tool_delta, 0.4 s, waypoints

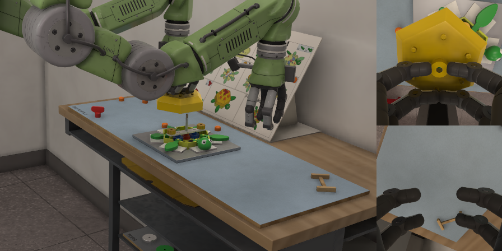R 181 393 1212, 0 100 0, 38 0 92, 40, tips 19 -28 131, 18 28 131, -18 28 131, -18 -28 131. L -16 395 1430, -1 100 1, 63 1 -77, 14, tips 19 15 131, 18 -16 131, -18 -6 126, -18 6 127. Base. Camera 522, 2 31 95, 100 -5 0

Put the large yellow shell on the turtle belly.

R500500500500500500499t500500500i500500500m500500500r500500500 L497541513499500495486t499492495i499513493m500503498r500497498 B500500500
